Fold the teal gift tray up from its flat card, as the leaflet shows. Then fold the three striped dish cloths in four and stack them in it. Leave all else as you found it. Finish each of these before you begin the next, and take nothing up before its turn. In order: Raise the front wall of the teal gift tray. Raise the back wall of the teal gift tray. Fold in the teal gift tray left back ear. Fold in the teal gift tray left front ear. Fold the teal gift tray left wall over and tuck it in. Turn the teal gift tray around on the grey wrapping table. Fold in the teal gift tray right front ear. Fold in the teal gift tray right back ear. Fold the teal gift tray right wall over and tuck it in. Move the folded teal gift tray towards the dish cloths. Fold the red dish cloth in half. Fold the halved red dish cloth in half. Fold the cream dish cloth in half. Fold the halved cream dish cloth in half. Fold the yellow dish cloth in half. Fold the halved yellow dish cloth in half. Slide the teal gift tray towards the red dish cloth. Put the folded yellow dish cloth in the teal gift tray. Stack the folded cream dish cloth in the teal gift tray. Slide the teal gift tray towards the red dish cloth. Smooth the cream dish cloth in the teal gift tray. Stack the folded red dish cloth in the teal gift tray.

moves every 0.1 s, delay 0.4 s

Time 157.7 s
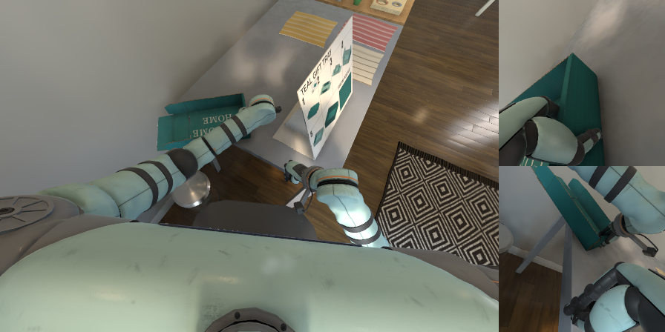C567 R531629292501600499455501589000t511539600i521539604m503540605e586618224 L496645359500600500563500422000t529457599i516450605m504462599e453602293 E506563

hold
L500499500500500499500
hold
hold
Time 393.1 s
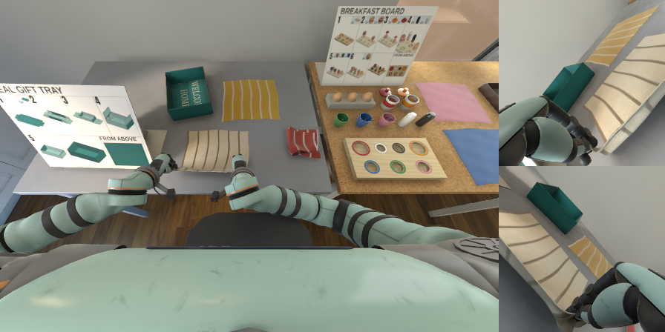C565 R492633307498598522492478597000t509544602i518538604m502545608e566617265 L434633308500598521497521402000t512457603i519456606m504468601e373582234 E500560

R501506487502500501500 L501505486
R502502494 L501502494
hold
R501499500 L500499500
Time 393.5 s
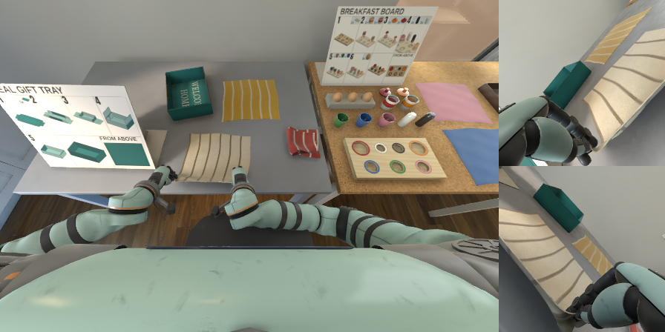C565 R491637300498597524492476597000t509544602i518538604m502545608e567619262 L434637302500597524497524403000t512457603i519456606m504468601e373582228 E500560

hold
R501496505497500499500 L501495506497500500500
R502491515492500499500 L502490516493500500500
R502488521489500499500e491496510 L503488523490500501500
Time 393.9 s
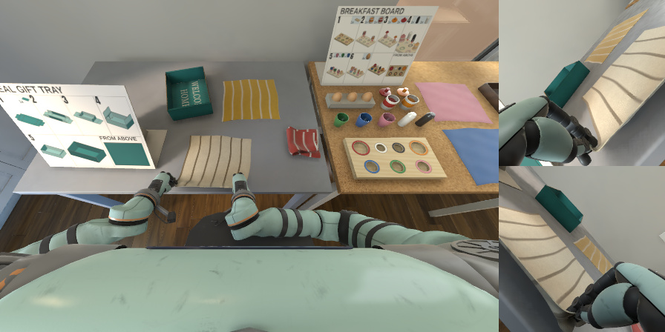C565 R492638297498596526492474596000t509544602i518538604m502545608e568619260 L434638298500597526497526403000t512457603i519456606m504468601e374581224 E500560

R501487523489500499500 L503487525488500501500
R502489523489500499500 L504489525489501500500
R503492521490501500500 L504492524490501500500
R504495520490502500500 L503494523490501501500
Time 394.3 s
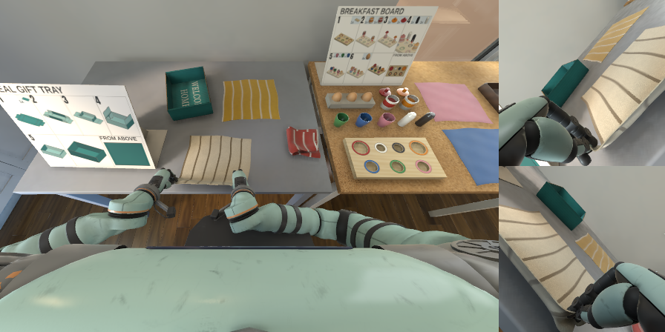C565 R492637300499598520492480598000t509544602i518538604m502545608e566619261 L435637301501598521497521402000t512457603i519456606m504468601e373581229 E500560

R504496520491502500500 L503495522490502501500
R503496520491502500500e488495512 L504496522490502501500
R504496521491502499500e487493513 L504496523490502501500
R503498521491502499500e491491517 L503498523491501501500
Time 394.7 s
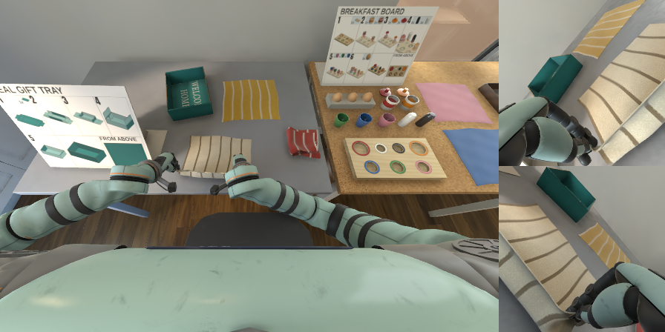C565 R492633309500600503492497600000t509544602i518538604m502545608e561618264 L436633311500600504496504400000t512457603i519456606m504468601e374581244 E500560

R502502521492501500500e499487524 L501502523492500501500
R501505522493500500500e505485528 L501504522493500500500
R501505523493500500500e506482529 L501504522493500500500
R502505523493500500500e506480529 L501505522493500501500
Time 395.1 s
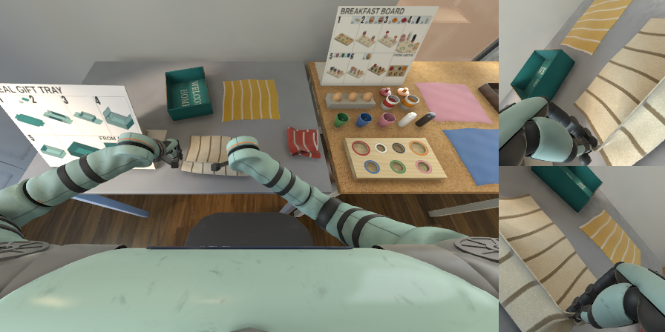C565 R493632319501599486496514599000t509544602i518538604m502545608e554614271 L437632323499599487493487401000t512457603i519456606m504468601e378581261 E500560

R502505522493500500500e505479528 L500505522494500501500
R502506520494501500500e504480525 L500505520495500501500
R501506516495500500500e504481521 L501506516495500501500
R502506514496500500500e501484516 L501506514496500501500
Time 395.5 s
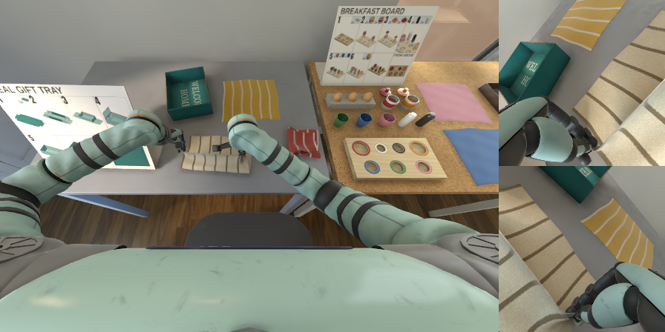C565 R493635329501597474496526597000t509544602i518538604m502545608e556607283 L438635333498597475493475404000t512457603i519456606m504468601e383582271 E500560

R502506514497500501500 L501506513496500500500
R502507514497500501500 L500506513496500500500
R501508513496500500500 L501506513497500501500
R501506511497500500500 L501505511497500501500
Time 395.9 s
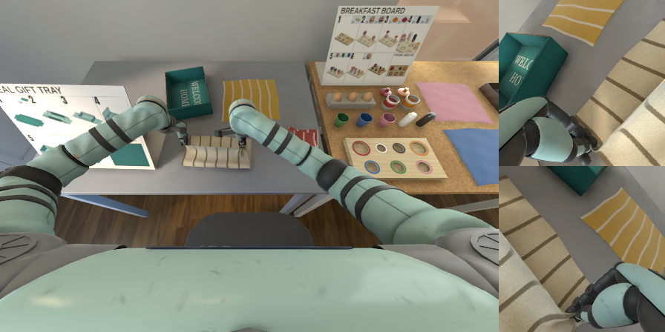C565 R493638336502594466497534594000t509544602i518538604m502545608e557600290 L437638340497594467493466406000t512457603i519456606m504468601e388583277 E500560

R502503509499500500500 L500503508
R502502507 L500501507
R502502506500500500500 L500501506500500501500
R501501506 L501501506
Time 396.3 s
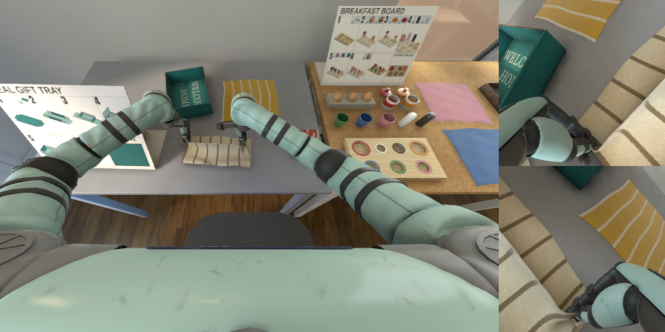C565 R493641343501591460496540591000t509544602i518538604m502545608e554596294 L438641346497592460493460408000t512457603i519456606m504468601e393584282 E500560

R501501506500500500500 L501501506
R502501504 L500500504500500500500
L500499501
R501499499500500500500
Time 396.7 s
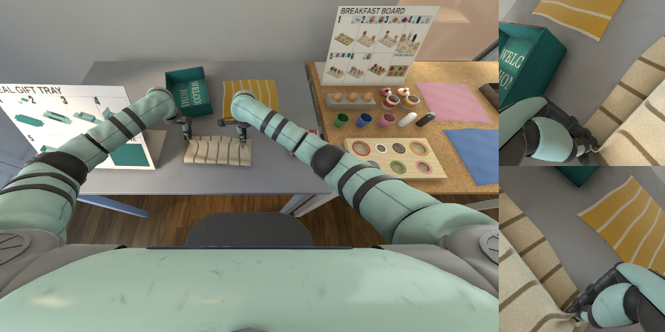C565 R494643347501591458496542591000t509544602i518538604m502545608e551593296 L437643350497591458494458409000t512457603i519456606m504468601e397584286 E500560

L501498499
hold
R502498499
R502498500 L501499501
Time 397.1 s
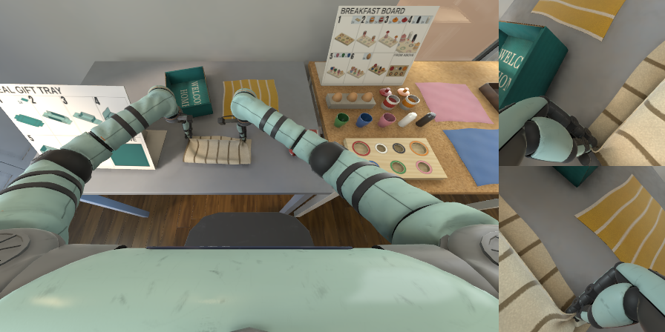C565 R493644348502591458497543590000t509544602i518538604m502545608e550592297 L437644352497591458494458409000t512457603i519456606m504468601e398584286 E500560

R502499502 L501499504
R502499503500501500500 L502499506
R502499503 L502499507
R502499503t507521488i498484491m502484491 L501499505500501500500t504478487i497521489m500500499
Rt506505496i499497497m501494494 L501498502t502494496i498508496m499491503
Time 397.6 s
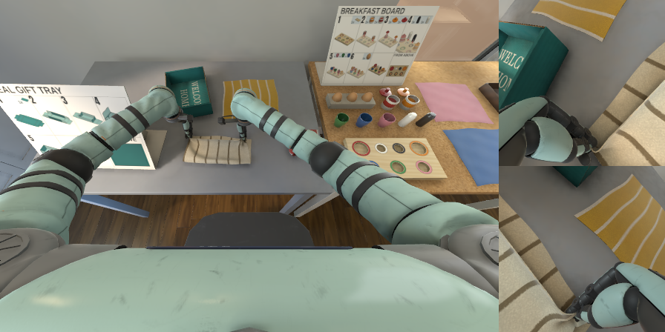C565 R494644349502591458497542590000t509544602i518538604m502545608e550592297 L438644352497591458494458409000t512457603i519456606m504468601e398584287 E500560

R501498500t504488501i501510501m501506498 L501497501t501512501i500494500m499482505
R501497500t504482502i501515502m501507497 Lt501517502i500491500m499484504
R502497500t506478504i500518502m501506497 L500498500t501520503i500491499
R501498501t507482504i500514502m501501498 Lt500519503i499494499m500488505
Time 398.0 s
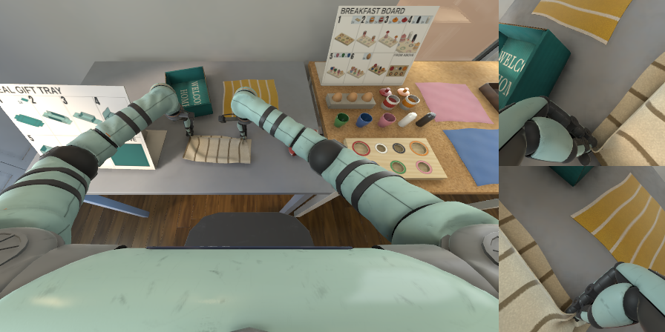C565 R494644351501590457497543590000t509544602i518538604m503545609e550591297 L438644355497591458493458410000t512457603i518456606m504468600e401584289 E500560

R501498501t503491501i499508500m500502499 L501497501t500508501m500493502
R501497500t500493500i500507500m500507500 L501497501t500506500i500494500m500490501
R501496500m500508501 L501497501t500506500i500493500m500489500
R501496501t499497500 L501496501
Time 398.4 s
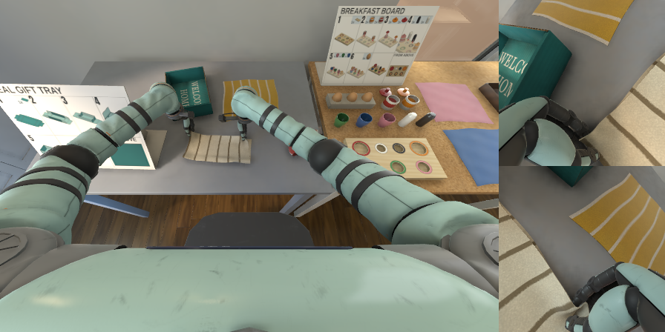C565 R494644351501590457497543590013t512527604i518552605m503553605e549591298 L438644356497591458493458410009t513472604i518448605m503453604e401584289 E500560

R501496501 L501496500t500503500
R501496500t499499500 L501496500
R501497500
L501497500
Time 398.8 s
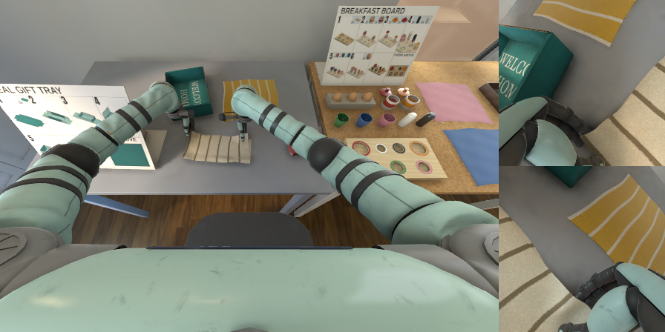C565 R494643352501591457497543590028t514519604i518560605m504559605e549590298 L438644357497591458493458410026t513480604i518441605m503442605e401584290 E500560

hold
hold
L501499499t500501500
R501501499t500499500i500501500m500501500 L501501499i500499500m500499500
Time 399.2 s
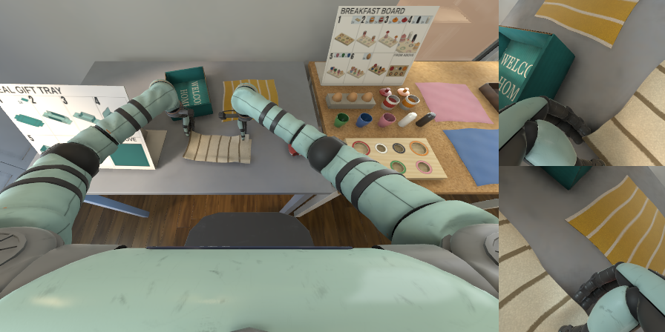C565 R494643353501591457497543590030t513518604i518561605m504561606e549589298 L438643357497591458493458410030t513482604i518439605m503439605e402583290 E500560

R501503499 L501502499500499500500
R501503499 L501503499
R501503500 L501503500
R501501502 L501501502
R501499504 L501499504
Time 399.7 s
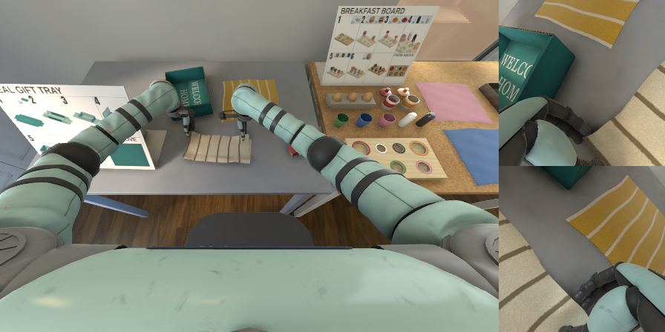C565 R494643353501590457497543590031t513518604i518561605m504561606e548590298 L438644357497591458493458410031t513482604i518439605m503439605e402584290 E500560

R501498506 L501498505
R501498506 L502497506
R501498505 L501498506
R501496505502499501500t500498500i500502500m500502499 L501497505501500500500
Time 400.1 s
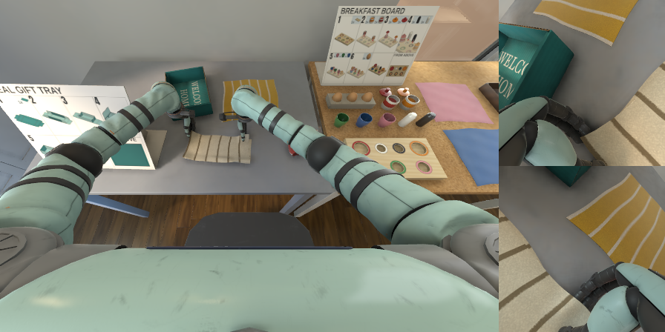C565 R494645354501590457497543590032t513517604i518562605m504562606e548589298 L438645358497591458494458410032t513483604i518438605m503438605e403584290 E500560

R501490503506497501500 L501490502505500500500
R502483500509495501500m500502500 L502483499509500500500
R503480498511494501500 L502480498511500499500
R502481497511493501500t500497500i500502500m500503500 L502481496511500499500t500502500i500498500m500498500
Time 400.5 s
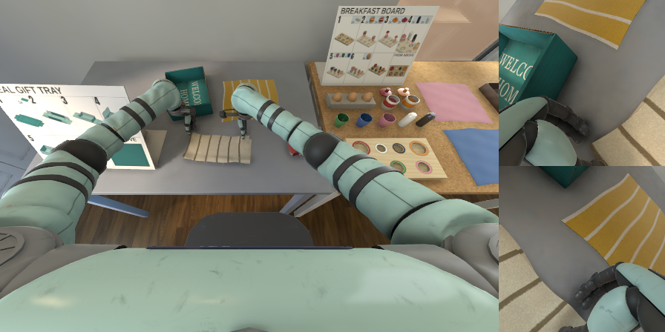C565 R494645357501590457498543590032t513517604i518562605m504562606e545587300 L438645361497591458493458410032t513483604i518438605m503438605e405584292 E500560

R504486494508490501500t500493500i500506500m500506500 L502485490509501499500
R506491492505487502500t500494500 L502490484506501499500t500502500
R507493491504486502500 L502492480504501500500
R506493490504486502500 L503492480504502500500
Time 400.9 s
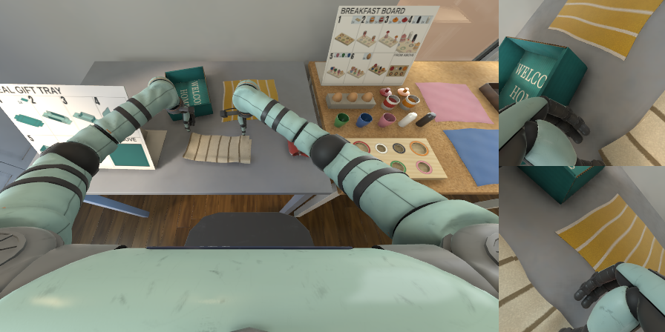C565 R494639358502595469491531595036t513516604i518564605m504564605e552589299 L438640362498595468493468405032t513483604i518438605m503438605e401583289 E500560

R506494490504486502500e520502498 L503492480504502499500
R507493490503487503500 L503492479504501499500
R507493490503487503500 L502492480504501499500
R506493490504486502500 L502492480503502499500
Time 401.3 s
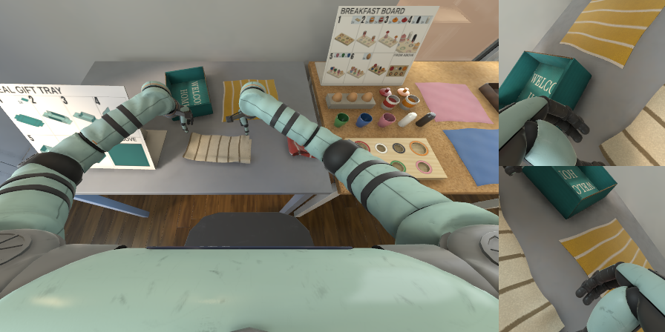C565 R496635356505598480473521594047t512510604i518569605m504569605e560592297 L439635357498598479492479403035t513484604i518436605m503436605e393583283 E500560

R506493490504486502500 L503493480504502500500
R507493490503486502500 L503493480504501500500
R507493490504486502500 L502492480504501500500
R506493490504487502500t500498500i500502500m500502500 L502493480504502500500
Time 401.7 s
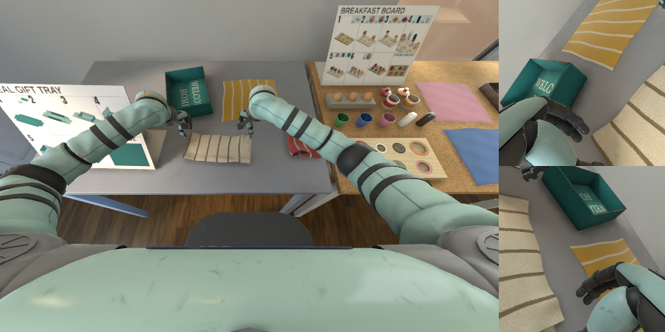C565 R499632351505599488450513586048t512509604i518569605m504570605e571594295 L440631347499599487489487401036t513485604i518436605m503436605e386583274 E500560

R505496490502486502500t500497500i500503500m500503500 L502497477504502499500
R504498490500486502500i500503500 L501502474504502499500
R503499490500486502500 L501504473503502499500
R503500490500485502500 L501505473503502499500
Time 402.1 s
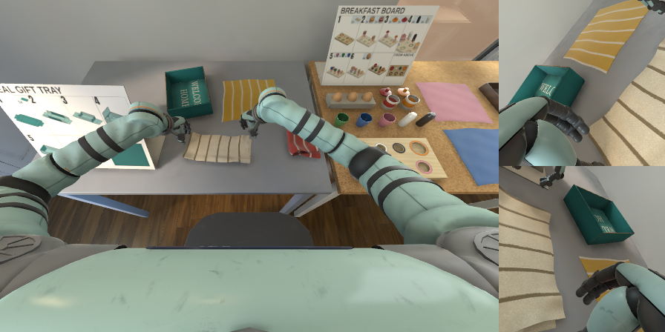C565 R501630348504600495435507575048t512509604i518569605m504570605e577594294 L441629340499600493487493401036t513485604i518436605m503436605e383582270 E500560

R504500489500485501500 L502505473504503499500e493499479
R504499489501486501500 L502504473504503499500e493498479
R503499489501486502500 L501504473504502499500e494499477
R504500490500486502500 L501505473504502499500
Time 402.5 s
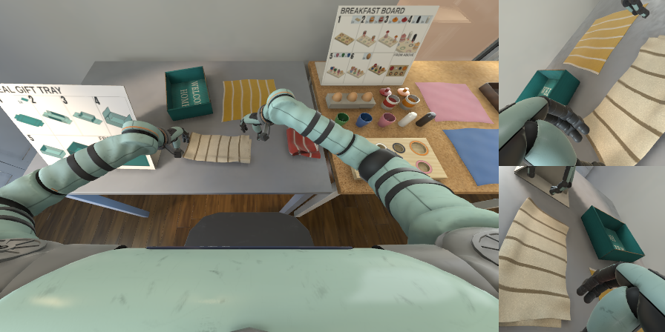C565 R503629344502600498418503557053t512507604i518572605m503572605e583593292 L441630328500600500484500401036t513485604i518436605m503436605e378583258 E500560

R504500490500486501500 L501505474504502499500
R503500490500485501500 L501505474504502500500
R503499490500485501500 L501504473504502500500
R504499490500486502500 L502504473504502499500
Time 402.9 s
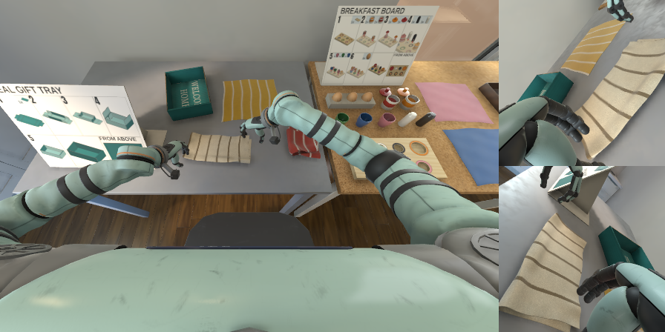C565 R504630340501600499408501540053t512507604i518572605m503572605e585593291 L441632318502600506480506402036t513485604i518436605m503436605e375582250 E500560

R504499489500486502500 L502505473504503499500
R503499490501487501500 L501505475503503499500
R502499494500492501500 L501502484
L501500494501500500500
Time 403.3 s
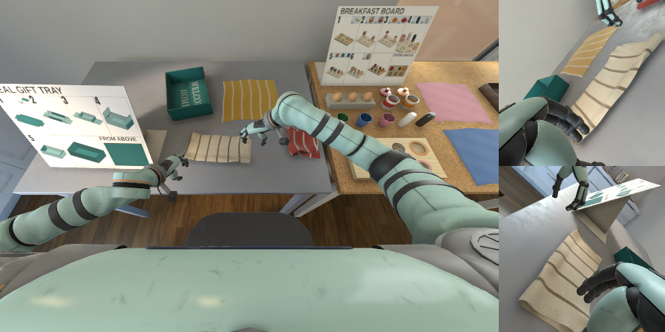C565 R505630335499600500401499516053t512507604i518572605m503572605e588592291 L442635306503599513477513404036t513485604i518436605m503436605e373582235 E500560

hold
hold
B501501500
B505508500
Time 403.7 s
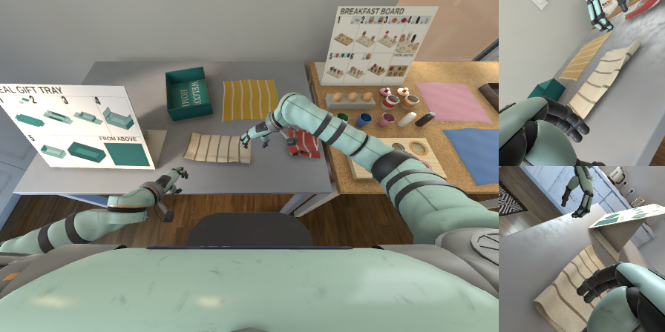C565 R506631332497600500400497501053t512507604i518572605m503572605e588592291 L442637298505599517474517405036t513485604i518436605m503436605e373581228 E500560

B512520500
R497500501500500499500 B518529500
B519531500
B515524500
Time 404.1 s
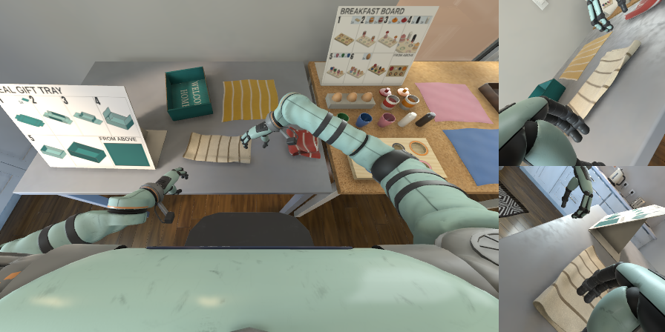C565 R506631332497600499400497501053t512507604i518572605m503572605e588592291 L442637298505598517474518405036t513485604i518436605m503436605e373581228 E500560

B508512500
R507496494
hold
hold
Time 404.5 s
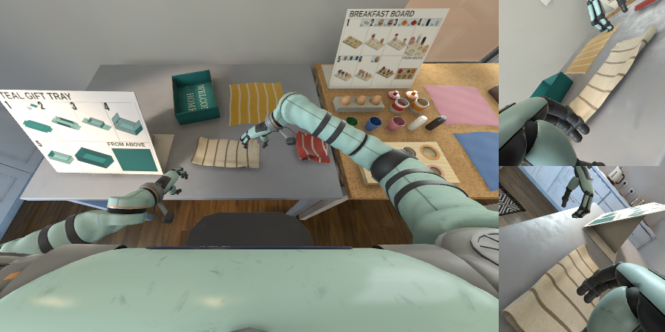C565 R506631332497600499400497501053t512507604i518572605m503572605e588592291 L442637298505598517475518405036t513485604i518436605m503436605e373581228 E500560

hold
R495500503
hold
L500498499
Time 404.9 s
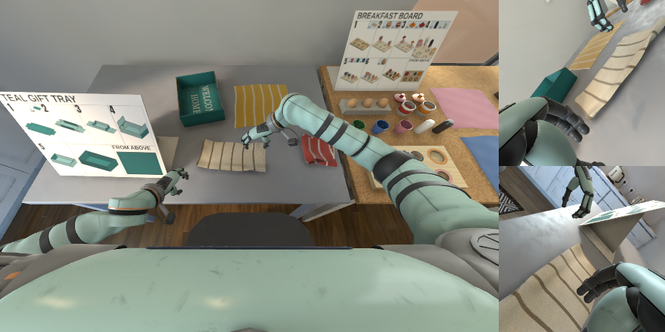C564 R506630332497600500400497501053t512507604i518572605m503572605e588592292 L442637297504598517474518405036t513485604i518436605m503436605e372582229 E500560

hold
hold
R500507499
R497515499500501500500
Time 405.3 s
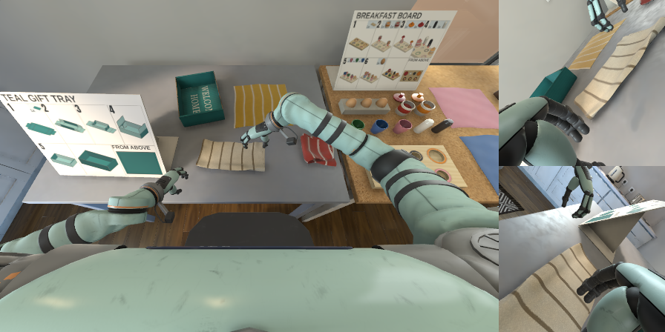C565 R506631332497600499400497501053t512507604i518572605m503572605e589592291 L442637297505598517474517405036t513485604i518436605m503436605e374581228 E500560

R497517498500502500500
R498517498501502500500
R499517498
R499516498501501500500
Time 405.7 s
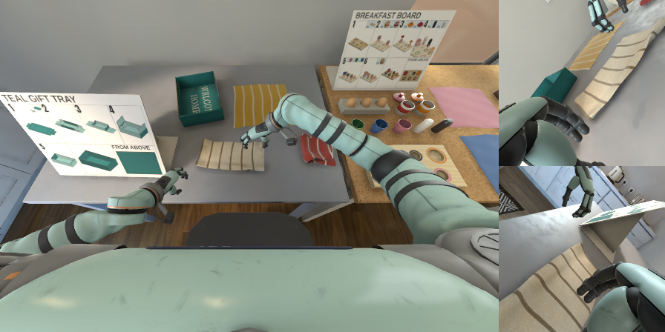C565 R506632332497600499400497501053t512507604i518572605m503572605e588593291 L442637298505598517474518405036t513485604i518436605m503436605e373581228 E500560

R500512498
R500507499
R500504499
R501504499
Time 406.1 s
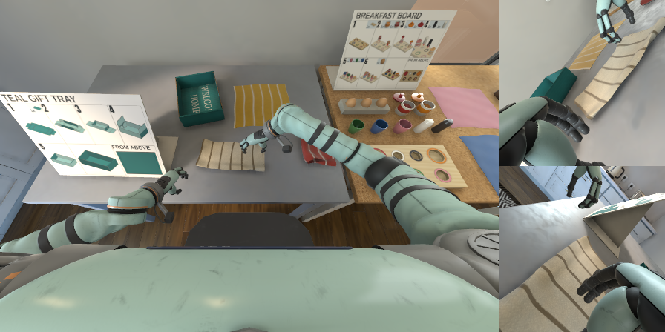C565 R505640332497600500400497503053t512507604i518572605m503572605e586596288 L442637298505598517474518405036t513485604i518436605m503436605e373581228 E500560

R501504499
R501504499
hold
hold
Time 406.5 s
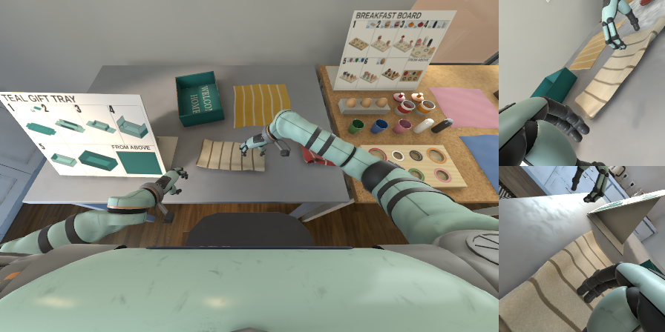C565 R504645332497600500400497503053t512507604i518572605m503572605e585599287 L442637298505598517474518405036t513485604i518436605m503436605e373581228 E500560

hold
R501500499
R500501499
R500501499
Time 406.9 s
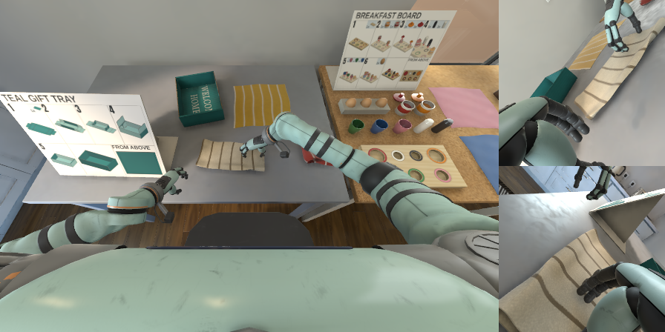C565 R504647332497600500400497504053t512507604i518572605m503572605e584599286 L442637298505598517474518405036t513485604i518436605m503436605e373581228 E500560

R501501499
R501501499
R501502500t501499500
R501502500
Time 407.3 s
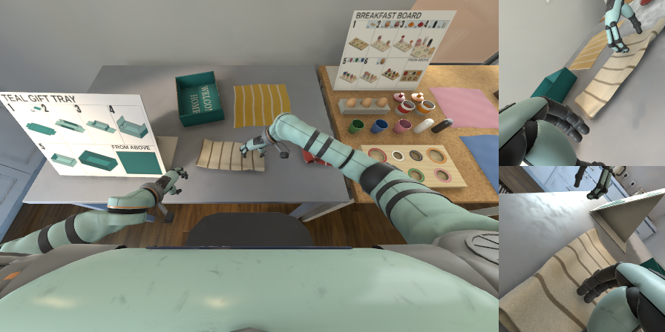C565 R504648332497600500400497504054t512506604i518572605m503572605e584599286 L442637298505598517474518405036t513485604i518436605m503436605e373581228 E500560

R501503499
Rt500502500i500499500
R500503499t500511500i500493500m500497500
R498503499t500503500i500497500m500498500
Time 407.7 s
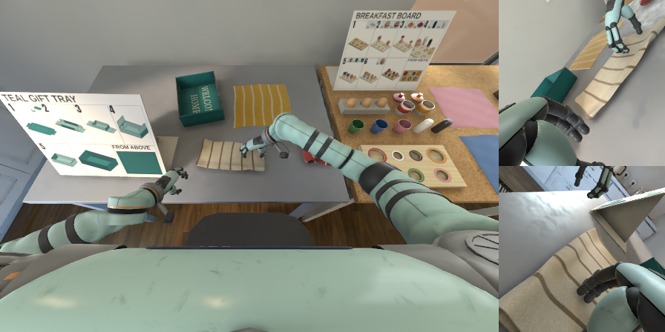C565 R504648332498600501400498504054t513506604i518572605m503572605e584599287 L442637298505598517474518405036t513485604i518436605m503436605e373581229 E500560

R497503499t500501500i500495500m500495500
R497503499i500495500m500495500
R497502499m500495500
R497502499i500495500m500495500
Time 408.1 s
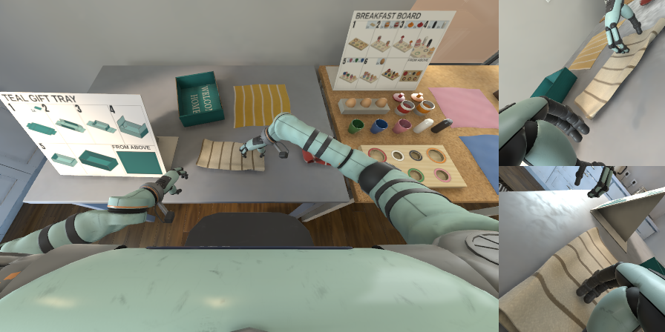C565 R504648332498600501400498504051t513506604i518569605m504571605e583599287 L442637298505598517474518405036t513485604i518436605m503436605e373581229 E500560

R497503499t500503501i500495500m500495500
R498503498i500495500m500495500
R498503498t500503500i500495500m500495500
R497503499t501502500i500495500m500491500
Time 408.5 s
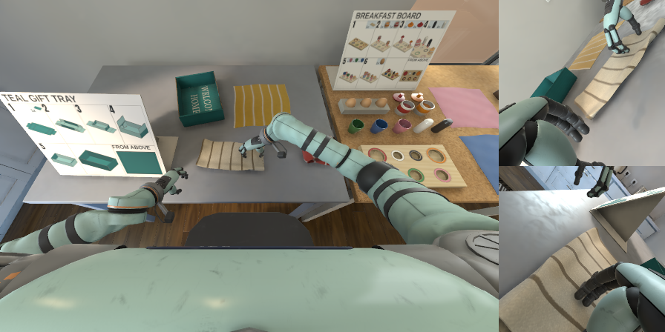C565 R502648332498600501400498504049t513503604i518563605m504565605e582599287 L442637298505598517474518405036t513485604i518436605m503436605e373581229 E500560

R497502499i500495500m500495500
R498503499i500495500m500494500
R498503499i500495500m500495500
R497503499i500495500m500495500
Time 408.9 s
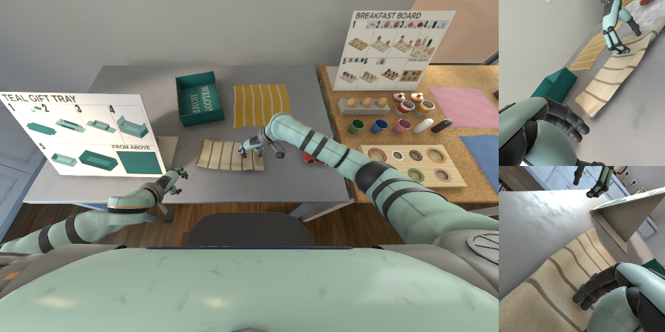C565 R501648332498600501400498504046t512501604i518558605m504560605e581600288 L442637298505598517474518405036t513485604i518436605m503436605e373581229 E500560

R497502499i500495500m500495500
Ri500495500m500495500
R500503499i500495500m500495500
Ri500495500m500495500
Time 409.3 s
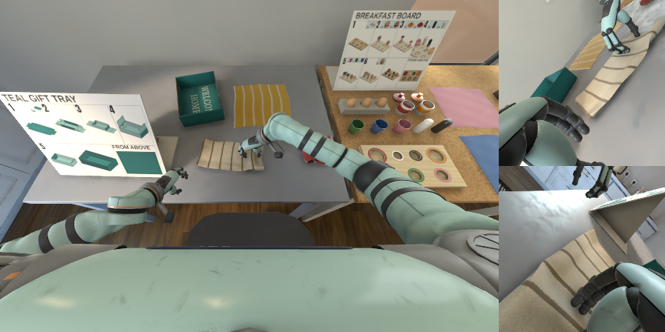C565 R500648332498600501400498504040t512501604i518552605m504553605e580600288 L442637298505598517474518405036t513485604i518436605m503436605e373581229 E500560

R501504499i500494500m500495500
Ri500494499m500495499
Ri500494499m500495500
Rm500495500
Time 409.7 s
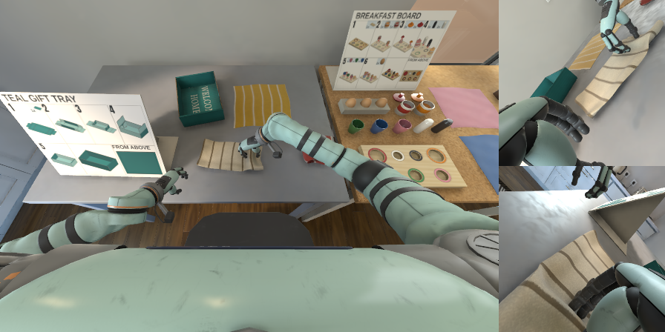C565 R499648332498600501400498504034t513501604i518547606m504548605e580600288 L442637298505598517474518405036t513485604i518436605m503436605e373581229 E500560

Rm500495500
Rt500513500i499496498m500498499
Rt501526498i498489495m500495497
Rt503539492i497483489m501492494
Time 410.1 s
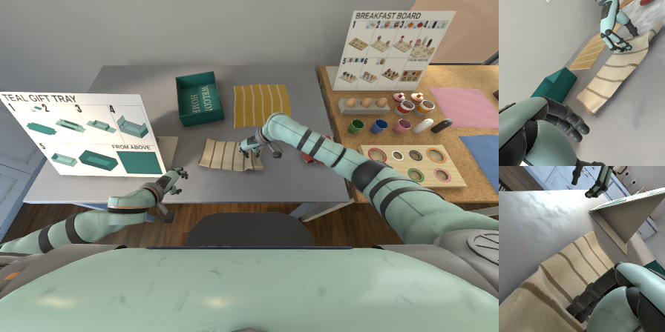C565 R499648332498600501400498504027t513501604i518540605m504542605e580600289 L442637298505598517474518405036t513485604i518436605m503436605e373581229 E500560

Rt503540490i498486490m501489494
Rt504534489i498489492m501492496
Rt504530490m501495498
Rt504530490
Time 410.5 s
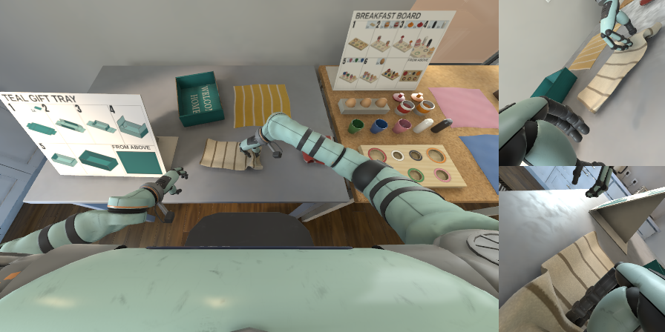C564 R499648332499600501400499504011t512509604i516530600m503537603e579600289 L442637298505598517474518405036t513485604i518436605m503436605e373581229 E500560

Rt504531489
hold
Rt504531489
R501502499
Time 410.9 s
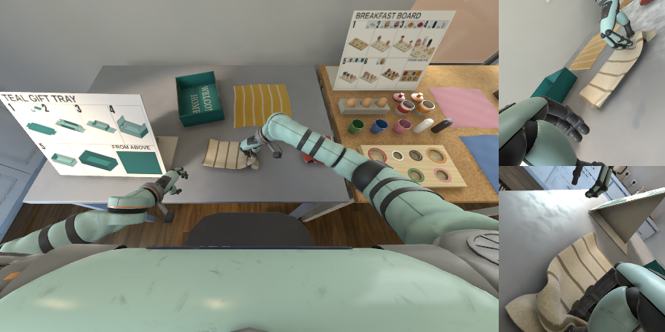C565 R499648332498600501400498504000t512518603i516531601m504532601e580600288 L442637298505598517474518405036t513485604i518436605m503436605e373581229 E500560

R501501499t504532489
hold
hold
R501500498t504531488
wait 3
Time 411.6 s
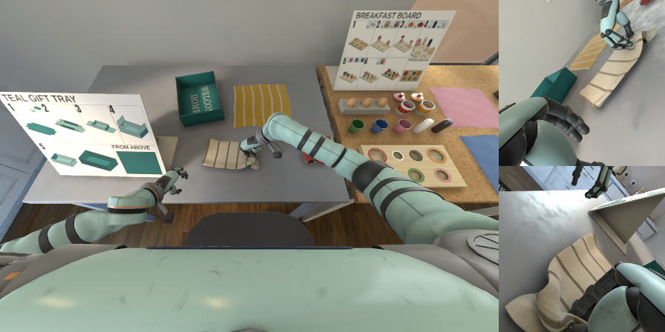C565 R499648332498600501400498504000t512519604i517532601m504532601e580600288 L442637298505598517474518405036t513485604i518436605m503436605e373581229 E500560

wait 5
R501497499
R501494499499501500500
R502493500
R502492500500501500500
R502492499500501500500
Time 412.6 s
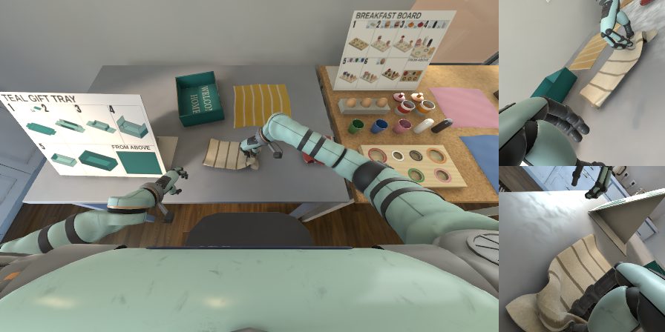C565 R499648332498600501400498504000t512520604i517532601m504532601e580600288 L442637298505598517474518405036t513485604i518436605m503436605e373581228 E500560

R501491499500501500500
R499490500500501499500
R497489500500501498500
R495489500500501498500
